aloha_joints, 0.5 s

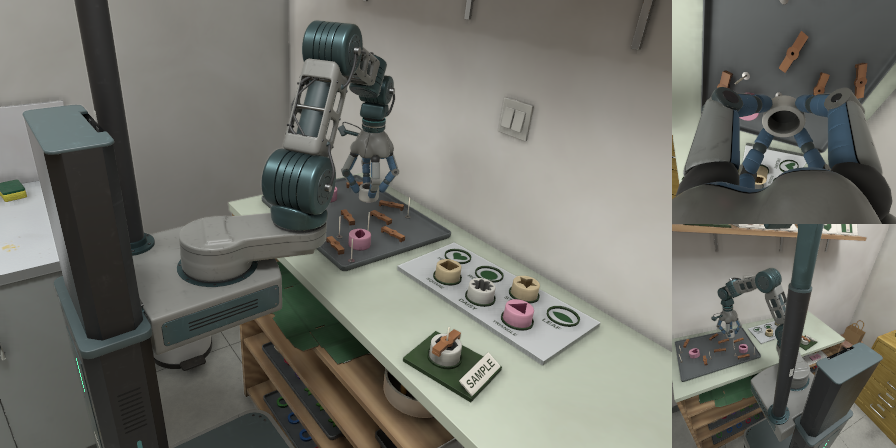R joints 19 -49 23 101 -1 55 57, 555 149 136, 0 1 -100, 90 -44 0, 48, tips 0 -34 157, 34 0 157, 0 33 157, -34 0 156. Torso joints 590. Base. Camera -273 -868 713, 51 72 -47, 82 -57 3
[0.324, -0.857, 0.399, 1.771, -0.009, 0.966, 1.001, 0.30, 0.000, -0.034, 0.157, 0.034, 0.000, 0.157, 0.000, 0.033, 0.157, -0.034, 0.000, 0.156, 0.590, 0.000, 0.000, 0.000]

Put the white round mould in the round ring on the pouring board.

[0.477, -0.735, 0.419, 1.739, -0.005, 0.980, 0.724, 0.21, 0.000, -0.024, 0.153, 0.015, 0.000, 0.150, 0.000, 0.014, 0.150, -0.017, 0.000, 0.150, 0.590, 0.000, 0.000, 0.000]
